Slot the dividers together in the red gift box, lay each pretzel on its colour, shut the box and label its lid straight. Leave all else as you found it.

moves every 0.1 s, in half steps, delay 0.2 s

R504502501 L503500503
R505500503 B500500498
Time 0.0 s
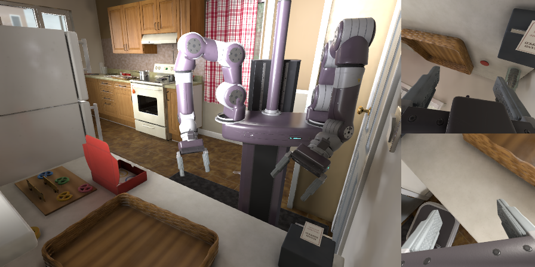C521 R495613431516585450405499467094e496494466 L564595385432568470560527425094e614489422

B500499493
B501498485
B501497477
L502502501 B501497470
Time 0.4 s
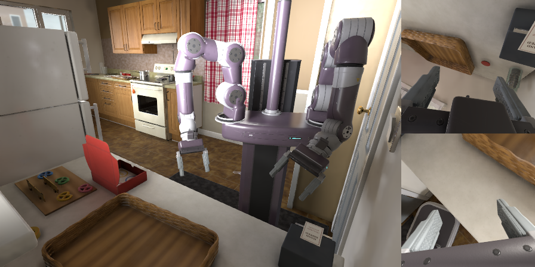C521 R494613433516585450405499469094e495494467 L563595385432568471559527424094e614489422

B501496463
B501495455
B501494449
B502493443
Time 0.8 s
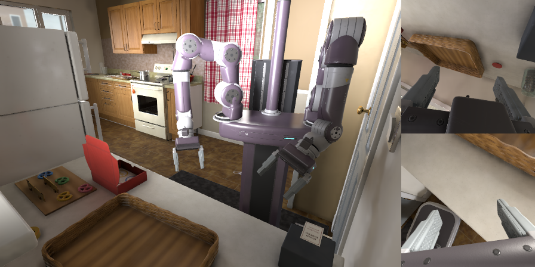C521 R487613443510585448402499479094e492494477 L550595388429568479550527418094e604489419

B502493437
B502492431
B502492427
B502491424
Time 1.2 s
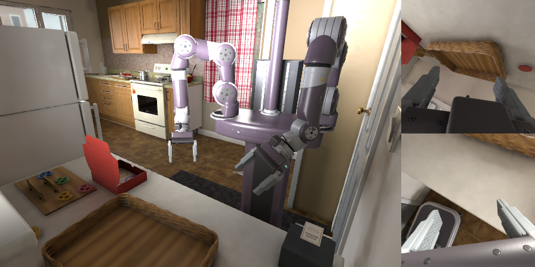C521 R479613458502585447400499494094e490494489 L533595395427568490537527411094e594489417

B501491420
B499491416
B499491413
B501489412
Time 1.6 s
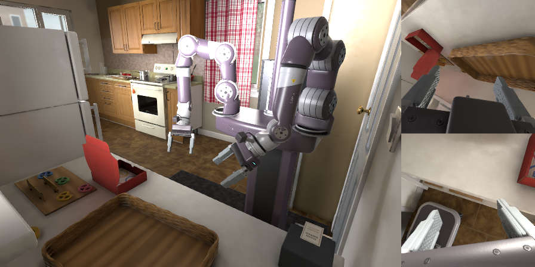C521 R475612480489585448401498517094e488495510 L514595405426567507516528406094e574489417

B503489412
B504489413
B504491413
B504491414
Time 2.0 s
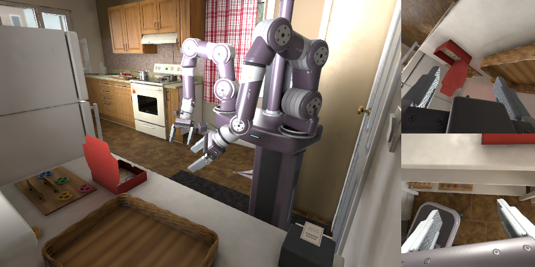C521 R472613512478585452409499541094e492496537 L490595430431568525492527404094e554488425

B504492416
R498504509 B503491419
B502491422
B502491426
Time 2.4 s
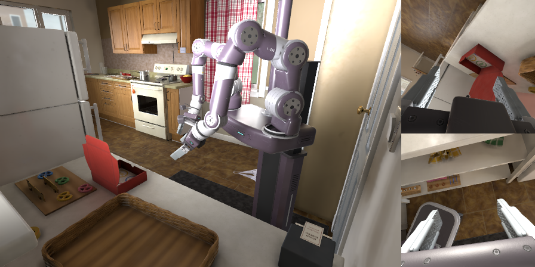C521 R478613537466585459422499562094e504496558 L476595453439568541469527409094e535489434

B502492431
B502493436
B502494441
B502494447
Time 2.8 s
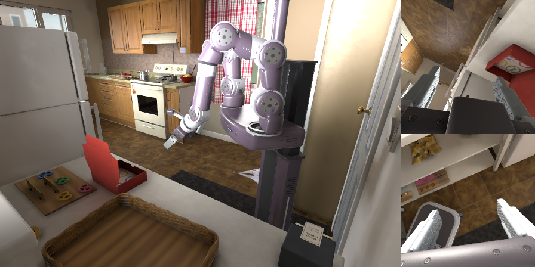C521 R488613559458585467437499577094e518496574 L469595477449568553450527418094e522488446

B501494454
B501495460
B501497467
B501498475
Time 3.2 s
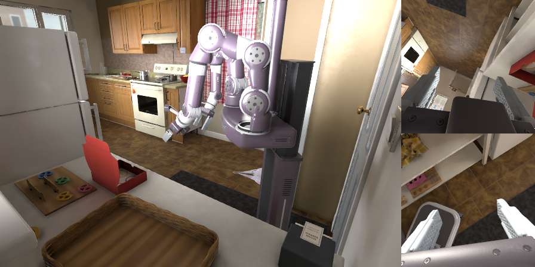C521 R498613572454585474449499586094e530496583 L466595495458568560439527426094e514489457

B500498483
B500498490
B501499494
B506500490
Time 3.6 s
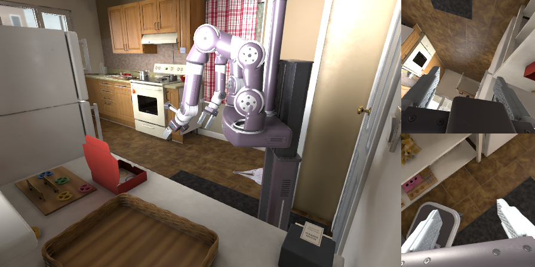C521 R503613577452585477455499589094e537496587 L466595502462568563434527430094e511489462

B512501480
B518501467
B524500456
B530499446
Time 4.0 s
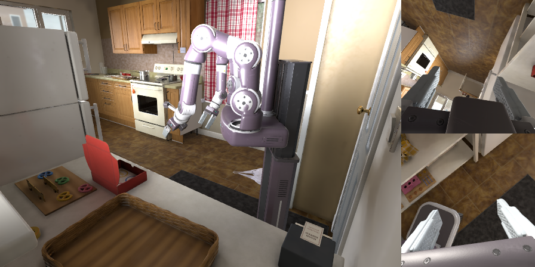C521 R503613580451585479459499591094e538496588 L464595507464568565431527433094e508489464

B534499438
B538499430
B541499424
B544498420
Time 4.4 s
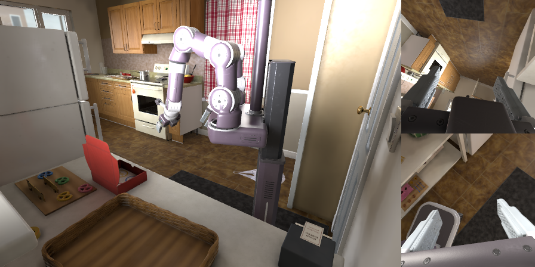C521 R505613591449585487474499597094e540496593 L454595525475568569421527445094e492489474

B544498419
B544497419
B543498421
B541499424
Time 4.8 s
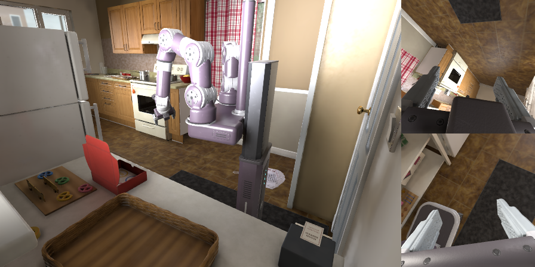C521 R512613606446584499497499600094e544496598 L448595553492568573410527465094e470489494

B538500430
B535500437
B530500446
B524500455
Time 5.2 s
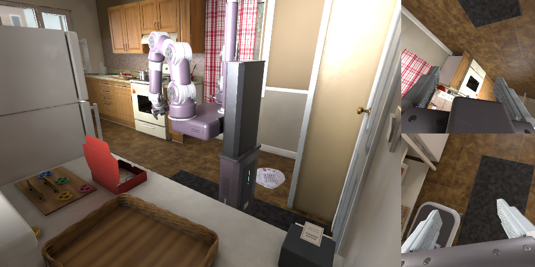C521 R518613617448585510518499598094e547496602 L443595579508568573405528485094e453490518

B518499465
B512498477
B506498489
hold
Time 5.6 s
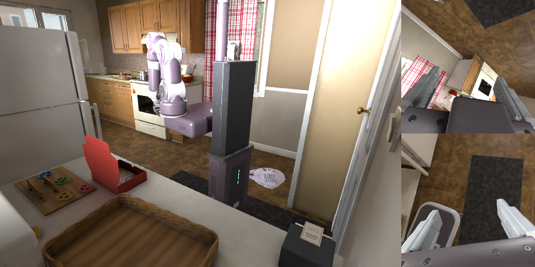C521 R524612621450585517530498595094e552496605 L445595593517567572404527497094e446490535

hold
hold
hold
hold
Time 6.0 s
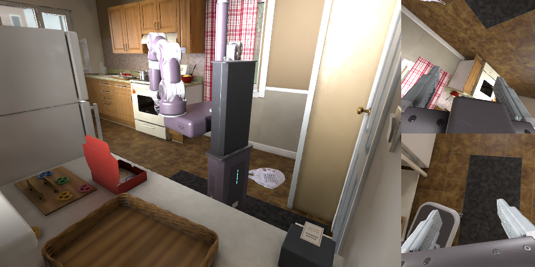C521 R525613622450585517531499595094e552496606 L446595595517568572404527497094e446490537

hold
hold
hold
L490502494499496496500
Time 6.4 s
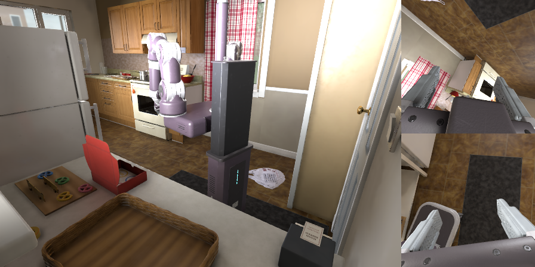C521 R524613623450585517531499595094e552496607 L446595595517568572404527497094e446490537

L476504485498490492500
L455506470497482488500
L440506455496474483500
L429508445495468479500
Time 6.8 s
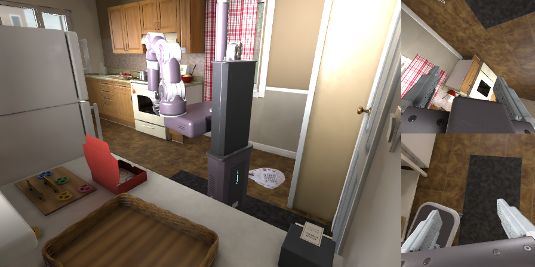C521 R525613622450585517531499595094e552496607 L442595592516567572405531493094e445490536

L426508442495466479500
L424508442495466479500
L424508442495466479500
L426508442495466479500
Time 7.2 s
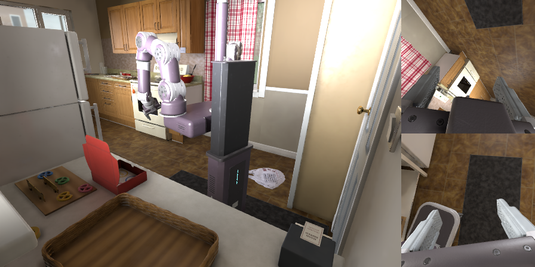C521 R524613622450585517531499595094e552496607 L428596580510567573415544471094e436490530

L426508442497466478497
L426508442497466478500
L426508442499466478493
L426506442499466478500
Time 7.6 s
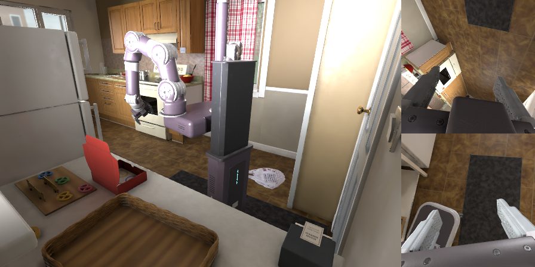C521 R525613622450585517531499595094e552496607 L413597567504568573432556452094e426490522

L426506442499466478489
L428506442499466478500
L430508441499466478495
L430508441499466478500
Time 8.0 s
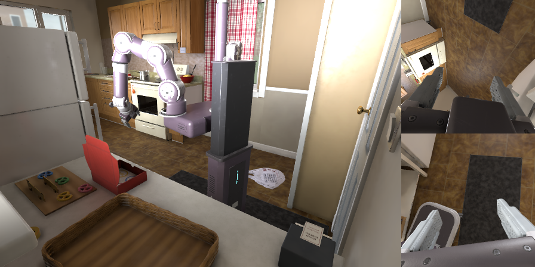C521 R524613622450585517531499595094e552496607 L398598555498568574456565439083e417491512

L432506441499466478496
L432506441499466480500
L434506442499464480496
L437508444499464480500
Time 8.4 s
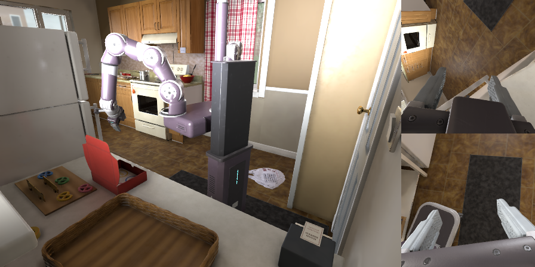C521 R524613622450585517531499595094e552497607 L384599542492569572483571431074e411493503

L439508443499466480495
L441508443501466479500
L442506442501464479496
L447508443499464480500
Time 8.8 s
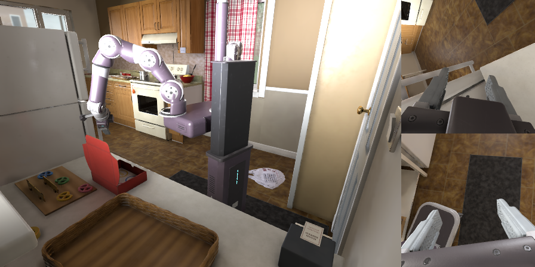C521 R525613622450585517531499595094e552497607 L371600529485570570511571431065e408495495

L449508445499466480495
L452508446501466479500
L452506446501466479496
L456508445501464479500
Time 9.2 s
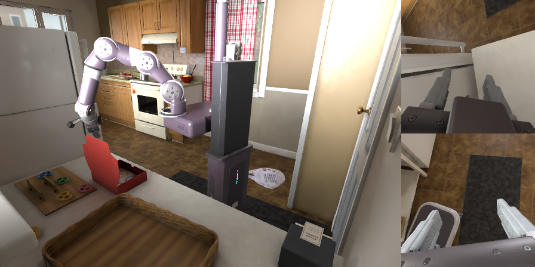C521 R525613622450585517531499595094e552497607 L359602515479573565542567439056e404499486

L458508448502464481495
L461508450502464481500
L463508449502466481496
L465510449501466479500
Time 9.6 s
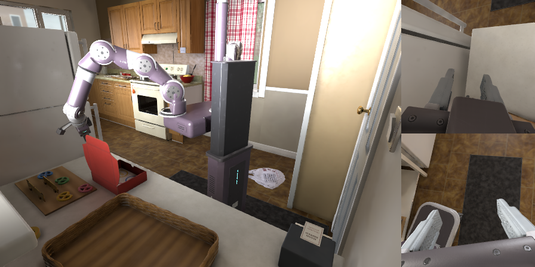C521 R524613622450585517531499595094e552497607 L351603505475575561563561451047e403501482

L469510448501466479496
L471510449502464481500
L473510451502464481496
L473512451503464481500
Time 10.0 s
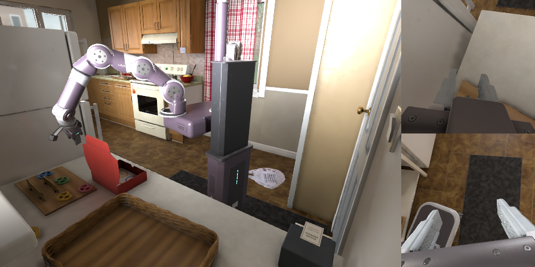C521 R524613622450585517531499595094e552497607 L343605492471578555583549473039e401505477

L473512451504464483500
L477512450502464483500
L480512451502464483500
L480512451502464483500
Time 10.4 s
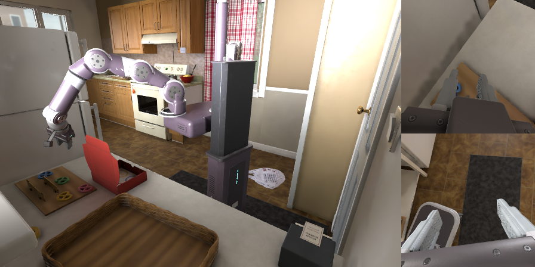C521 R524613622450585517531499595094e552497607 L338607482469581550592539494035e400508473

L482514451502464483500
L482514453502464483500
L484514452504462483500
L486514452504462484500
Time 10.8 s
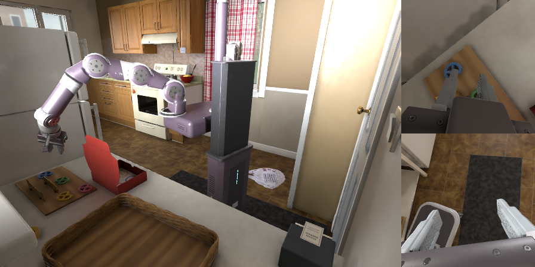C521 R524613622450585517531499595094e552497607 L334610470468585543594525522035e399514469

L486516452502464485500
L487516454503464487500
L489518455503462487500
L489520457503462487500
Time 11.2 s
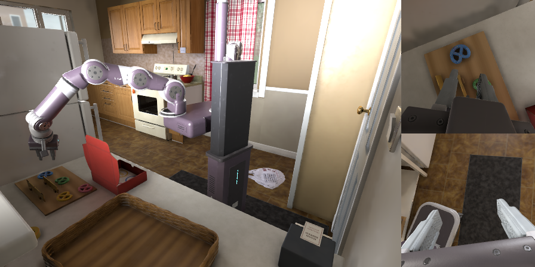C521 R524613622450585517531499595094e552497607 L331613459468587537588513546035e398519465

L489522457503462487500
L493526463503462489500
L494528468501466489500
L497526480502474493500
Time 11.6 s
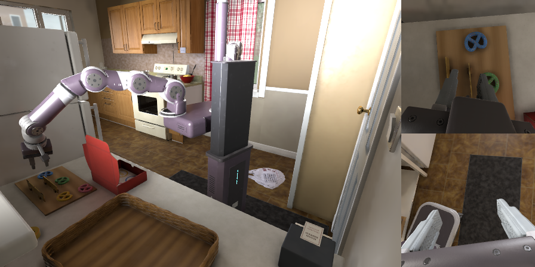C521 R524613622450585517531499595094e552497607 L329617451467589531575504566035e398525463

L500522492501482496500
hold
hold
L503500505
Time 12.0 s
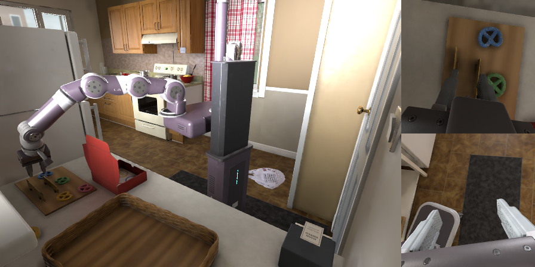C521 R524613622450585517531499595094e552497607 L328622446467591527562500578035e397531461

hold
L502500501500500500497
L507502488500498500497
L516504471500496500496
